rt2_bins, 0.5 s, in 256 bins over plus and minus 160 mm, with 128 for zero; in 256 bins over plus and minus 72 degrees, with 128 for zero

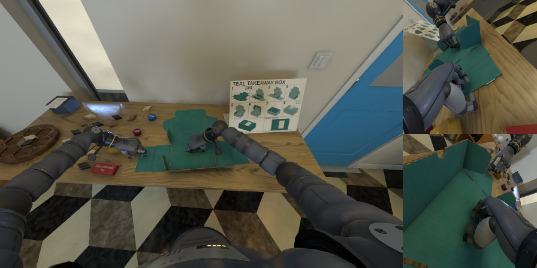R 533 -24 -5, 15 1 -99, 1 100 2, 6, tips 16 32 102, 18 63 103, 6 43 73, -10 41 65, -22 39 59. L 527 274 8, 0 -16 -99, 2 99 -16, 14, tips 17 -27 107, 17 -67 108, 6 -43 74, -10 -40 66, -22 -39 60. Base. Head -6 49. Camera 123 -8 615, 65 -7 -75, -11 -99 0

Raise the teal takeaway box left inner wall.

0 128 128 128 128 128 128 222 128 128 128 128 128 128 128 128 128 128 128 128 128 128 128 129 117 127 130 128 127 218 128 128 128 128 128 128 128 128 128 128 128 128 128 128 128 128 128 128 128 128
